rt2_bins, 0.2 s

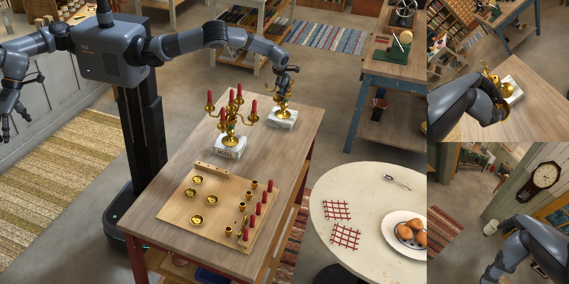R 606 -26 424, 0 0 -100, 100 0 0, 96, tips 17 -13 122, 29 106 123, 6 107 125, -18 107 121. L -225 718 240, 23 -1 -97, 97 -8 23, 17, tips 17 -30 123, 25 -62 124, 6 -66 125, -13 -42 58. Base. Camera 1337 958 1205, -73 -27 -63, -35 94 0

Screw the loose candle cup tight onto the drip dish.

0 128 128 128 128 128 128 0 128 128 128 128 128 128 128 128 128 128 128 128 129 128 128 126 129 94 220 128 128 128 128 129 129 128 128 128 128 128 129 128 128 128
